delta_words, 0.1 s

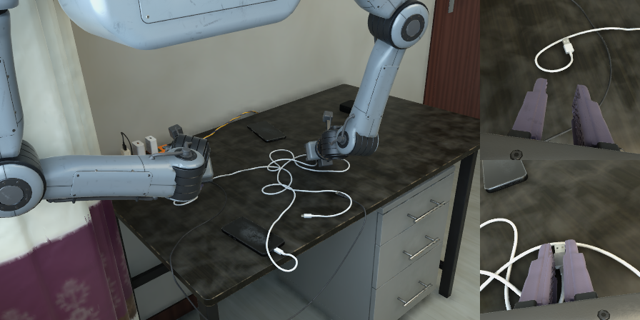R 183 612 1229, -13 53 84, 99 0 16, 14. L -155 536 946, -15 72 68, 98 0 22, 30. Base. Camera 1380, -3 45 89, 100 7 0

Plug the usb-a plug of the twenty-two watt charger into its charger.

R right 2 up 6 near 6 tipaway 0 close 14 L right 0 B500500500
